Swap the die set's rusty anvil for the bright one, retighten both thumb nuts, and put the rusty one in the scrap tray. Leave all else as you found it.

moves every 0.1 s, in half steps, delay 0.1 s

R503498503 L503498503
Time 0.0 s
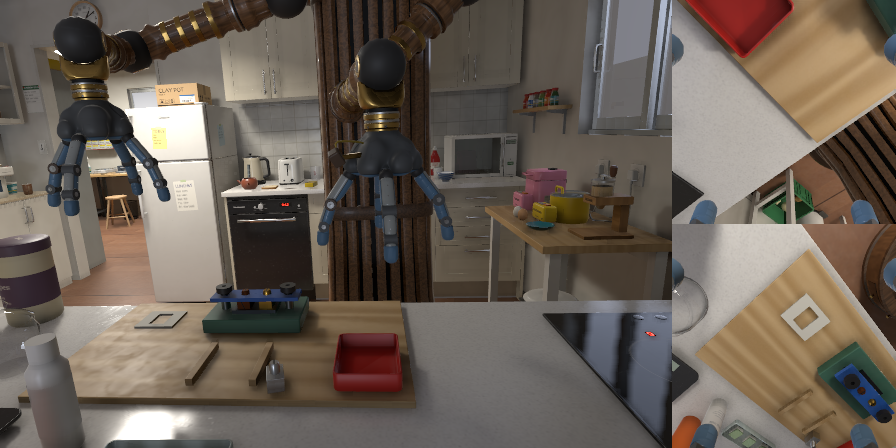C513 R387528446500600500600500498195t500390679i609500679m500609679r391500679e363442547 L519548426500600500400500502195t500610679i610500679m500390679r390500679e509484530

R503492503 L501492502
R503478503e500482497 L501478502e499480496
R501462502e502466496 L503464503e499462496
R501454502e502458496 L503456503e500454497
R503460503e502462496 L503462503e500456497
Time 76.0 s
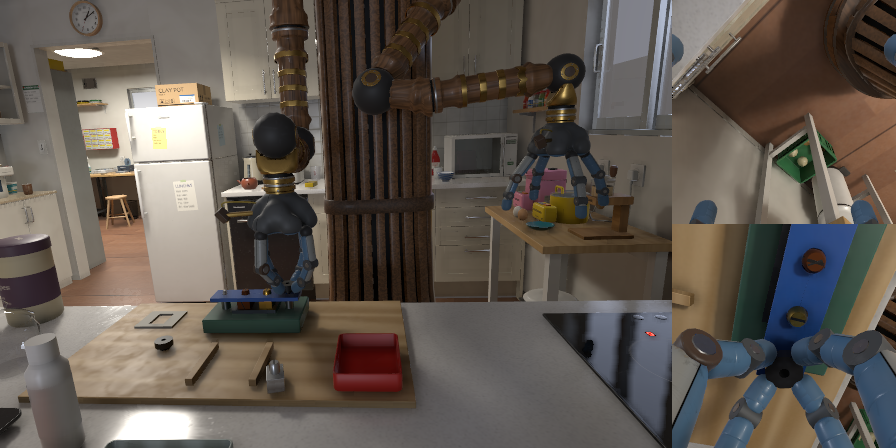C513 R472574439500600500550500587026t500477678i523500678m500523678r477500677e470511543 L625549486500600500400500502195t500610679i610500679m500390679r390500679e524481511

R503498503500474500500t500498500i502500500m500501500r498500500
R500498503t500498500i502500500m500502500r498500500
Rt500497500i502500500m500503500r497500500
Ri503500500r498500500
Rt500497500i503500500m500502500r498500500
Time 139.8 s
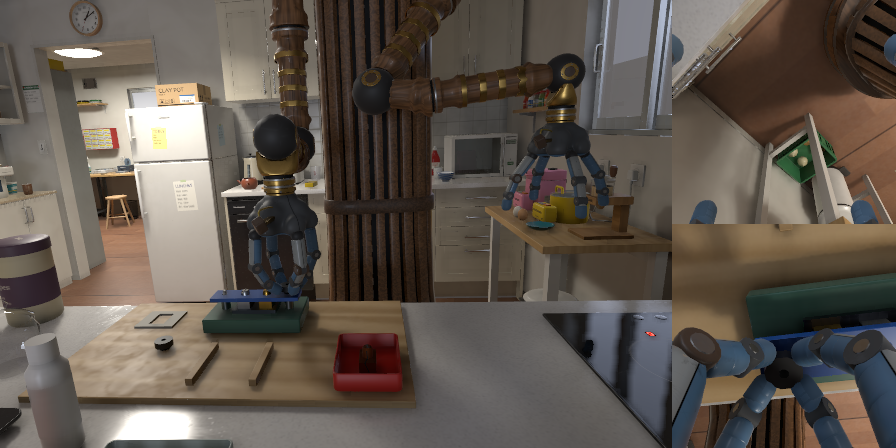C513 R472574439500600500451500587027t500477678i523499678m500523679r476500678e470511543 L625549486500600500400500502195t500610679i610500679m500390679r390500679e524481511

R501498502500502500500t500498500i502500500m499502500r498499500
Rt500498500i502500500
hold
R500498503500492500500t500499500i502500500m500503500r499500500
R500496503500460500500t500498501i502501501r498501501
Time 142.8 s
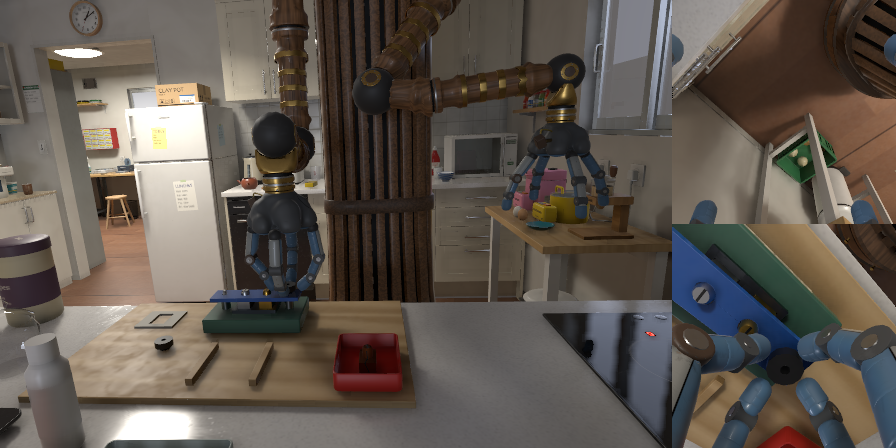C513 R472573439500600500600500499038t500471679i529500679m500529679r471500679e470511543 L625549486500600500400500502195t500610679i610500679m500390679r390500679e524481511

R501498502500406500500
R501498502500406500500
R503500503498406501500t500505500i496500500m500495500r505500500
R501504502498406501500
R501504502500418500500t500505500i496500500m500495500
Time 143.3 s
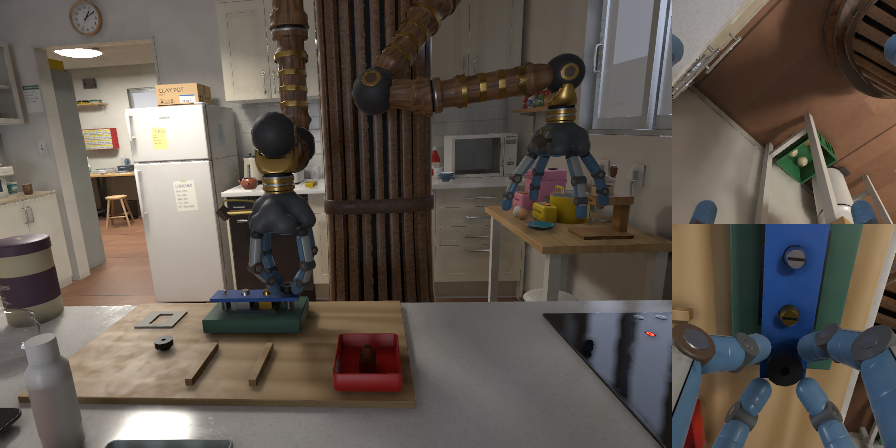C513 R472574439500600500563500578036t500472679i528500679m500528679r472500679e470511543 L625549486500600500400500502195t500610679i610500679m500390679r390500679e524481511

R500500503500454500500t500503500i495500500m500496500r504500500
Rt500502499i496500498m500495498r504500498
Rt500506496i491500495m500490494r509500495
R501500502t500510494i486500492m501484491r515500492
R501498502500512500500r515500492
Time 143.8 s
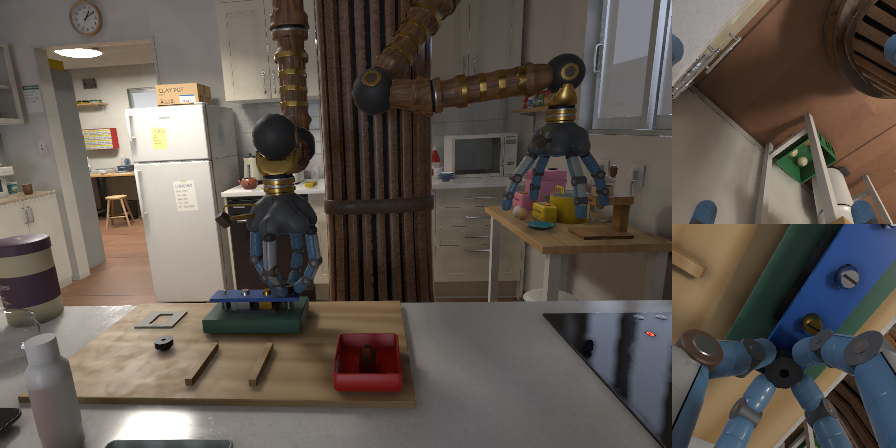C513 R472574439500600500529500596026t500478678i523500678m499523679r477500678e470511543 L625549486500600500400500502195t500610679i610500679m500390679r390500679e524481511

R501496502500548500500t500509495
R501496502500580500500m500485492
R501496502500592500500
R500496503500594500500m499485492
R501496502500594500500
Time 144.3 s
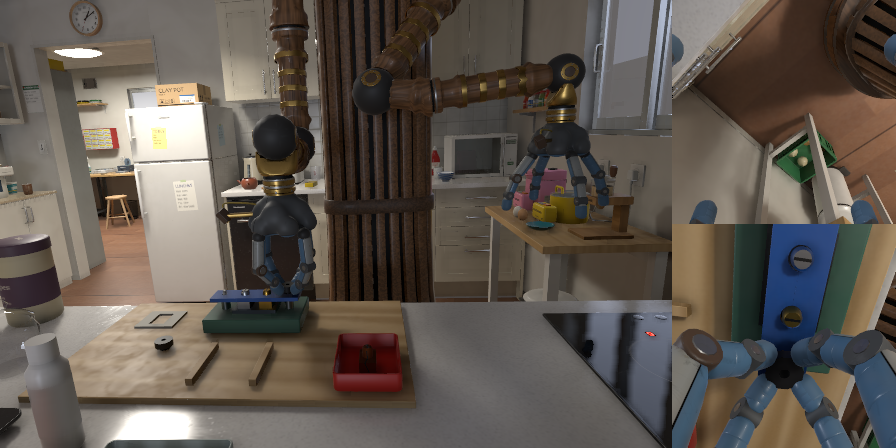C513 R472575439500600500572500569024t500478677i522500677m500522678r478500677e470511543 L625549486500600500400500502195t500610679i610500679m500390679r390500679e524481511

R501498502500594500500
R501498502500594500500
R501496502500594500500
R501496502500594500500
R501498502500594500500
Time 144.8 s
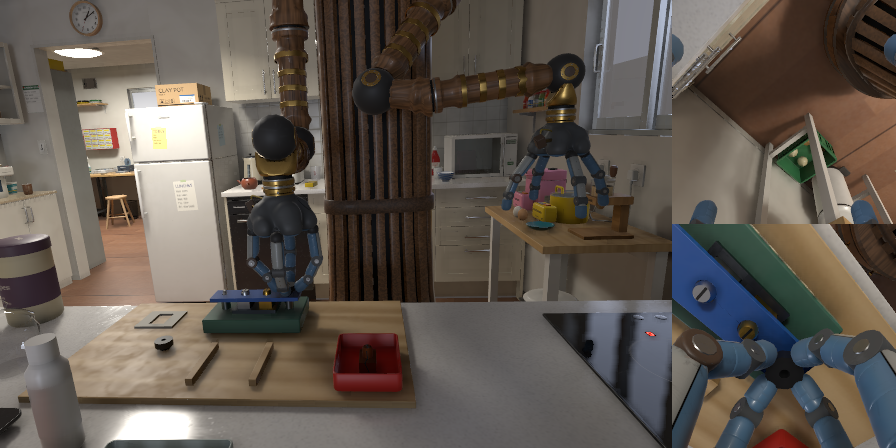C513 R472575439500600500599500486024t500478677i522500677m500522678r478500677e470511543 L625549486500600500400500502195t500610679i610500679m500390679r390500679e524481511

R501498502500594500500
R501496502500594500500
R501496502500594500500
R501498502500594500500
R501498502500594500500
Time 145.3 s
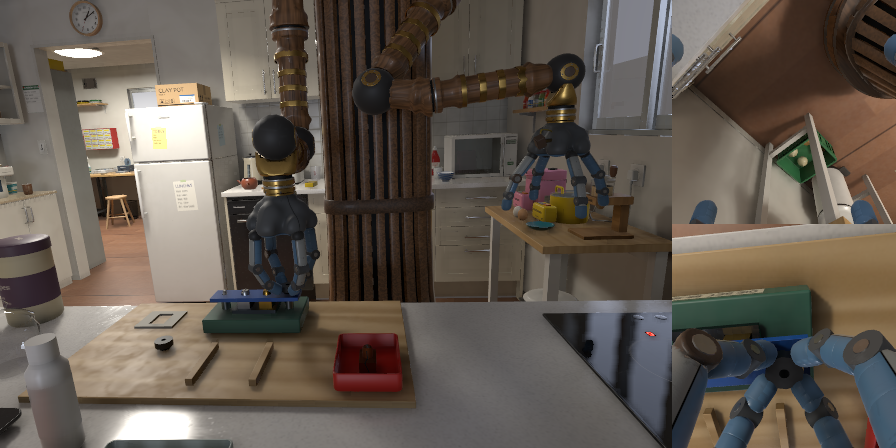C513 R472575439500600500550500414024t500478678i522499677m500522678r478500677e470511543 L625549486500600500400500502195t500610679i610500679m500390679r390500679e524481511

R501496502500594500500t500510495i487502493r514499493
R500496500500594500500
R500498500500594500500
R501498502500594500500
R501496502498594501500
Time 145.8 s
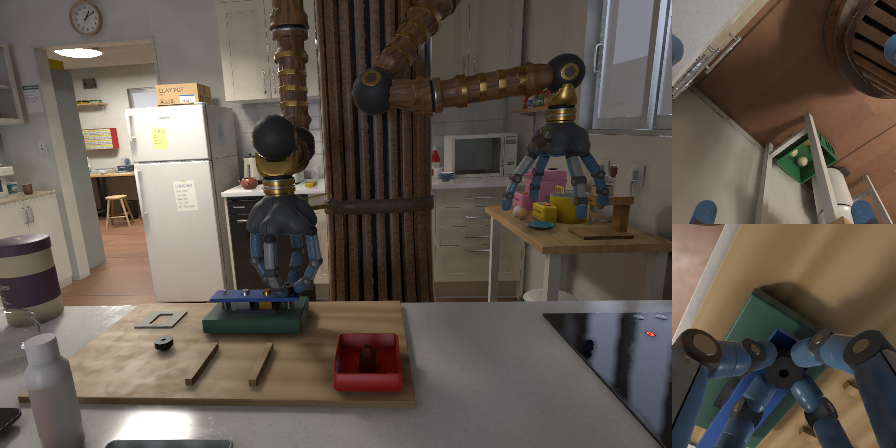C513 R472575439500600500464501407024t500478678i522500677m500522678r478499677e470511543 L625549486500600500400500502195t500610679i610500679m500390679r390500679e524481511

R500498500498594501500
R500498500500594500500
R500496503500594500500
R500498503500594500500
R501498502500594500500
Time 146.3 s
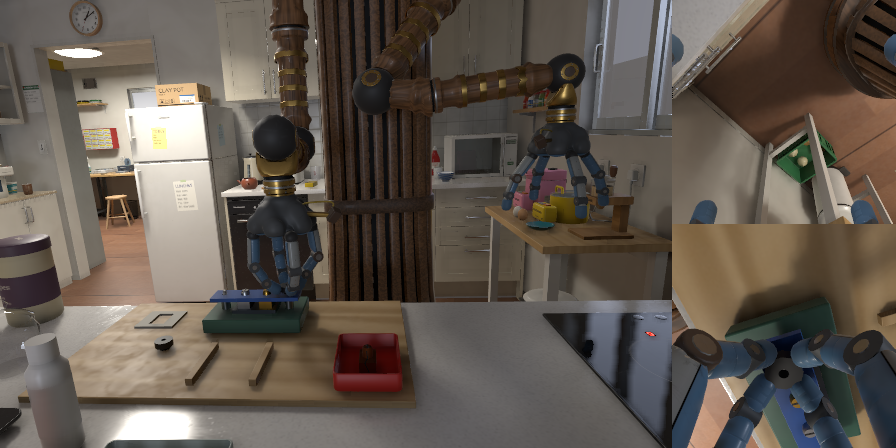C513 R472575439500600501404500471024t500478678i522500677m500522678r478499678e470511543 L625549486500600500400500502195t500610679i610500679m500390679r390500679e524481511

R501496502498594501500
R500498503498594501500
R500498503500594500500t500509495i488501494m500486493
R501498502500594500500t500504498i494501498m500493497r507500497
R501498502498594501500t500499500i500501500m499500500r499500500
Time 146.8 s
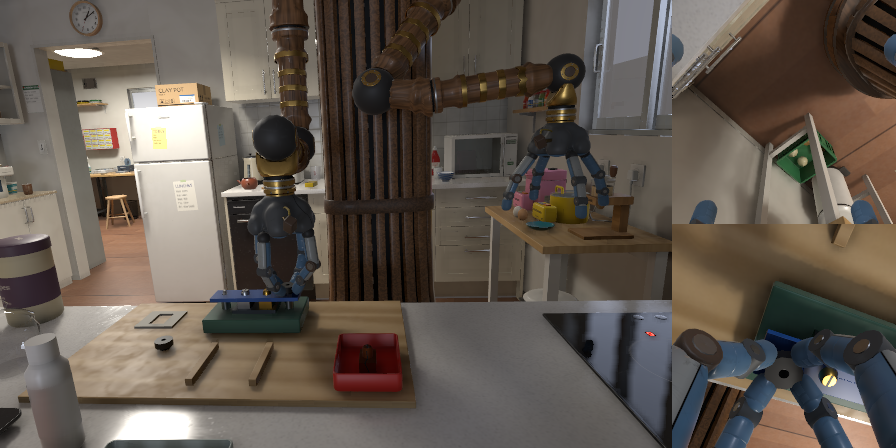C513 R472575439500600500418500557024t500478678i522500677m500522678r478499678e470511543 L625549486500600500400500502195t500610679i610500679m500390679r390500679e524481511

R500498503498576501500i501500500m500501500
R500498503500538500500t500498500i502500500m500501500r499500500
Ri502500499m500502499r498500499
Rt500497499i503500499m500503499r497500499
Rt500498500i501500500
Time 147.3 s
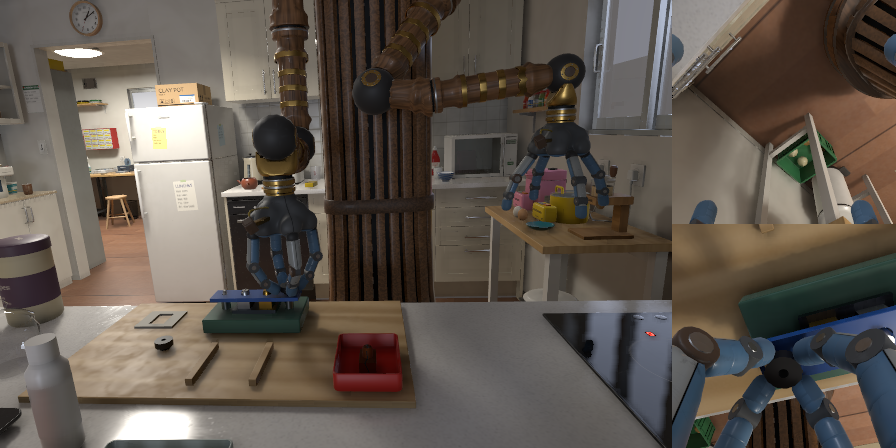C513 R472575439500600500458500591029t500476678i524500677m500524678r475500678e470511543 L625549486500600500400500502195t500610679i610500679m500390679r390500679e524481511

R501496502500482500500i502500501m500502501r498500501
R501492502500444500500t500498501i502500501m500502501r498500501
R501492502500416500500t500498501i503500501m500502501r498500501
R501494502500408500500t500498501
R501496502500406500500i502500501
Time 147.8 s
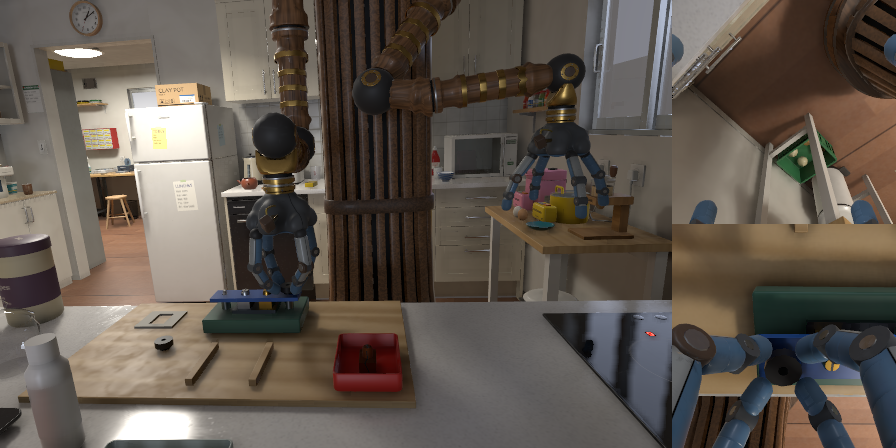C513 R472574439500600500428500569036t500472678i527500678m500528678r472500678e470511543 L625549486500600500400500502195t500610679i610500679m500390679r390500679e524481511

R501498502500406500500t500499500m500501500
R500500503500406500500
R500500503500406500500
R501498502500406500500
R501498502500406500500
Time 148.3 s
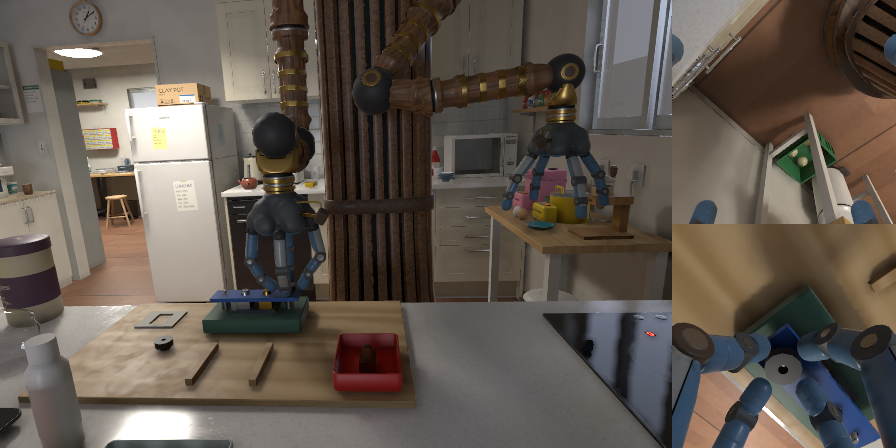C513 R472574439500600500401500486038t500471679i529500679m500529678r472500678e470511543 L625549486500600500400500502195t500610679i610500679m500390679r390500679e524481511

R501498502500406500500
R501498502500408500500
R501498502500408500500
R500498503500406500500
R500498503500406500500
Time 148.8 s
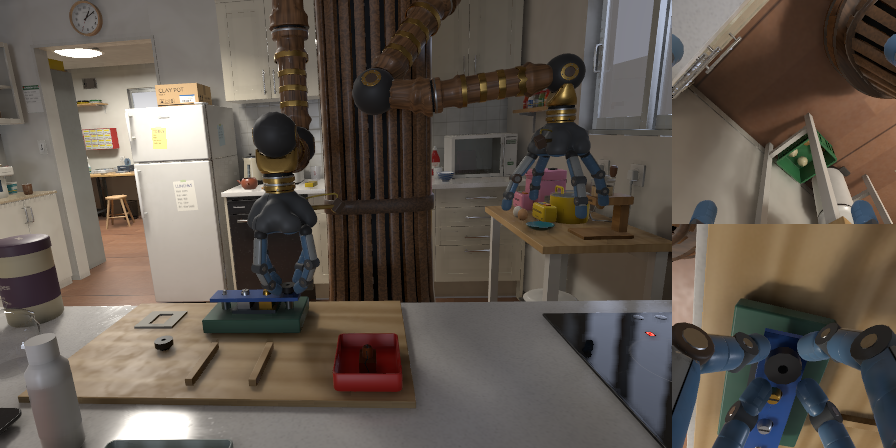C513 R472573439500600500449500414038t500471679i529500679m500529678r472500678e470511543 L625549486500600500400500502195t500610679i610500679m500390679r390500679e524481511

R501500502500406500500
R501500502500406500500
R501498502500406500500
R501498502500406500500
R501498502500408500500
